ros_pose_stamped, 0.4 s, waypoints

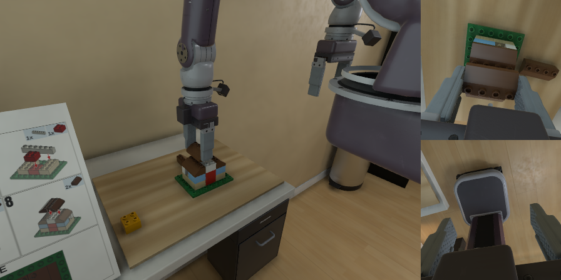R 330 -115 228, 0 0 -100, 0 -100 0, 94. L 394 250 109, -1 0 -100, 100 9 -1, 63. Base. Camera -39 471 379, 77 -45 -45, -51 -86 1
right_pose: {position: {x: 0.3303, y: -0.1152, z: 0.2284}, orientation: {x: 1.000, y: 0.000, z: -0.001, w: 0.000}}
right_gripper: {position: 0.0940}
left_pose: {position: {x: 0.3937, y: 0.2500, z: 0.1086}, orientation: {x: -0.675, y: -0.738, z: 0.002, w: 0.003}}
left_gripper: {position: 0.0626}
base: {forward: 0.0000, left: 0.0000, turn_left: 0.000}

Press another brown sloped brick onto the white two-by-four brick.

right_pose: {position: {x: 0.3305, y: -0.1141, z: 0.2285}, orientation: {x: 1.000, y: 0.000, z: 0.000, w: 0.000}}
left_pose: {position: {x: 0.3932, y: 0.2493, z: 0.1044}, orientation: {x: -0.676, y: -0.737, z: 0.001, w: 0.002}}
left_gripper: {position: 0.0446}
